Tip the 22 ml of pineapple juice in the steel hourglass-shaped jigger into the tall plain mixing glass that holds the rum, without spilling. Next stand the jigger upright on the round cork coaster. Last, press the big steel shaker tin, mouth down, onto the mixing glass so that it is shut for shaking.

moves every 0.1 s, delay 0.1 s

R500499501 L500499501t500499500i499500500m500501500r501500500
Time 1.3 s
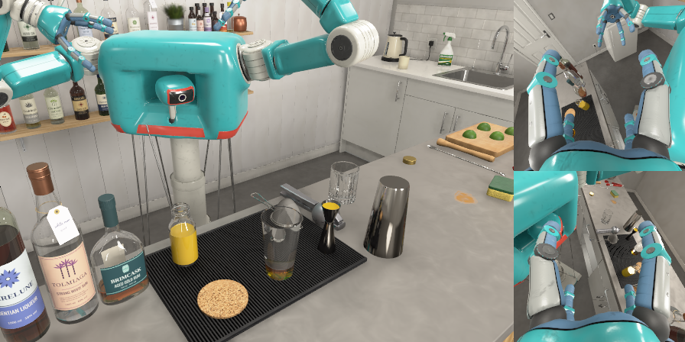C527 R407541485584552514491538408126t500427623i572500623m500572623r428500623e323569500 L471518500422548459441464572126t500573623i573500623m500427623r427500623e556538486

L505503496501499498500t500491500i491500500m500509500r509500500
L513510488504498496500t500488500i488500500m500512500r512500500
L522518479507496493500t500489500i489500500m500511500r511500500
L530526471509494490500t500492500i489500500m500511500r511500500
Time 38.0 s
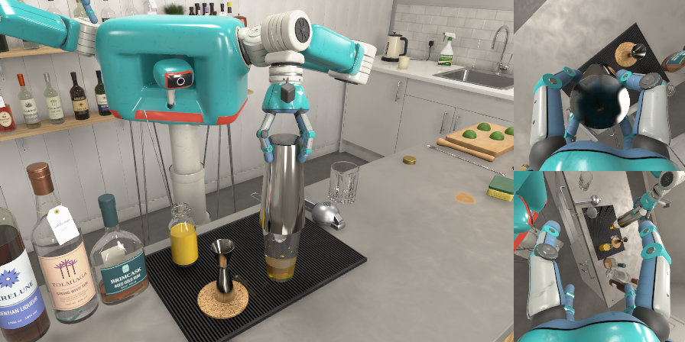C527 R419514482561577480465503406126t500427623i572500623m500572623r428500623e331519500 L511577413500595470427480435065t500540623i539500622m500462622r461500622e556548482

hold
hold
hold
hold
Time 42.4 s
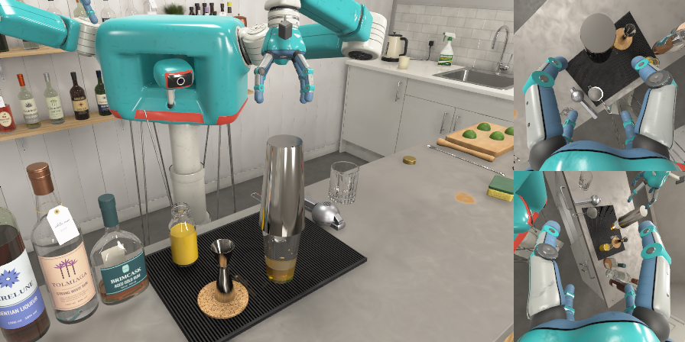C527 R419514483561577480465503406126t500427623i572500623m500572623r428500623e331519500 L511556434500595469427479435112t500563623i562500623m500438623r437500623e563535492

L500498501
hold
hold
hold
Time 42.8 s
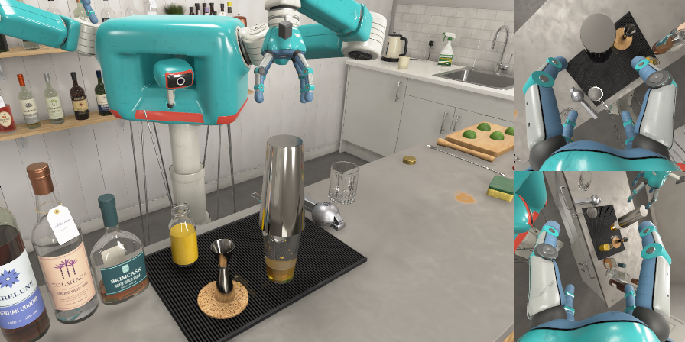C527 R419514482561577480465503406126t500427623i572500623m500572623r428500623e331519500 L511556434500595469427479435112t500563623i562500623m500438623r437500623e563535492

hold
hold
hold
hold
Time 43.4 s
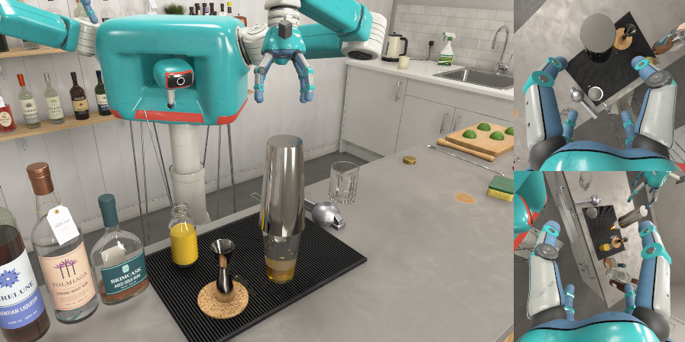C527 R419514483561577480465503406126t500427623i572500623m500572623r428500623e331519500 L511556434500595469427479435112t500563623i562500623m500438623r437500623e563535492

done
